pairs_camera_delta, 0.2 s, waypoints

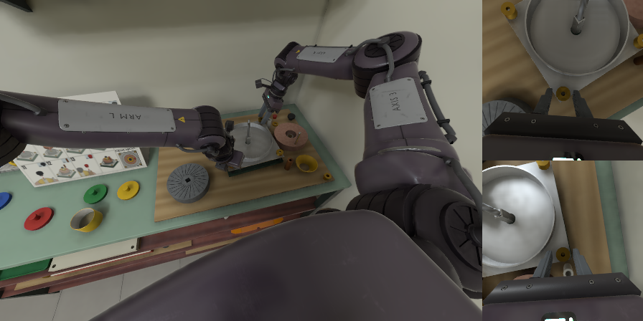R 98 -198 749, -34 59 73, -18 -80 57, 40. L -38 13 602, 12 27 95, 94 28 -20, 40. Base. Head -25 54. Camera 1441, 0 -58 -82

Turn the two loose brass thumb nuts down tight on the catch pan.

R: position x=-2 y=+1 z=+1 rotation rx=+1.3 ry=+7.4 rz=-5.2 | L: position x=+1 y=-2 z=+2 rotation rx=-8.4 ry=-2.7 rz=+1.8 | base forward=+0 left=+0 turn_left=+0.0
